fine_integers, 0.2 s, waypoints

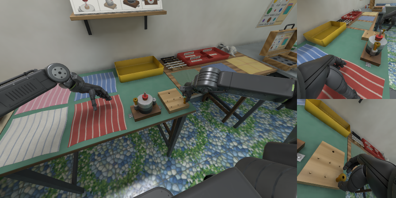R 449 -351 68, 0 0 -100, 93 -36 0, 31, tips 12 18 105, 20 61 105, 5 61 106, -8 34 55, -18 33 50. L 536 50 85, -52 -23 -83, -72 63 28, 81, tips 13 10 103, 18 -89 104, 3 -90 105, -11 -90 102, -24 -88 86. Base. Head -20 45. Camera 130 -29 468, 66 -24 -71, -34 -94 0
44900,-35052,6818,-25912,-17723,55,3111,1240,1751,10463,1997,6104,10531,489,6140,10566,-835,3375,5528,-1762,3284,5000,53612,5005,8454,11372,-22740,-375,8060,1262,1035,10330,1773,-8905,10425,337,-8955,10525,-1054,-9011,10210,-2366,-8788,8574,0,0,0,-3499,7844

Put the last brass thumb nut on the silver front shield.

44829,-35066,5949,-25910,-17732,50,3089,1259,1788,10465,1995,6147,10529,486,6156,10571,-843,3443,5449,-1823,3272,5010,53602,4996,8460,11368,-22738,-371,8060,1262,1035,10330,1773,-8905,10425,337,-8955,10525,-1055,-9011,10210,-2368,-8788,8574,-17,-3,-3,-3488,7830
